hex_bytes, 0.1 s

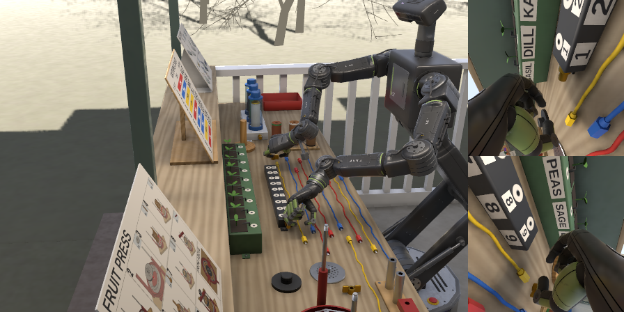R 161 837 1918, -4 77 64, -100 -1 -6, 12, tips 17 28 106, 18 66 108, 6 43 74, -10 40 66, -22 39 60. L 197 837 1360, 4 67 -74, 100 1 6, 12, tips 17 -28 106, 18 -66 108, 6 -44 74, -10 -41 66, -21 -39 60. Base. Camera 886, -1 40 92, 100 2 0

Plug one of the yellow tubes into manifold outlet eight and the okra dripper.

8207EE85B800800800DF280080080080080080080080080080080080080080080082B81884B800800800E04800800800800800800800800800800800800800800800800800800
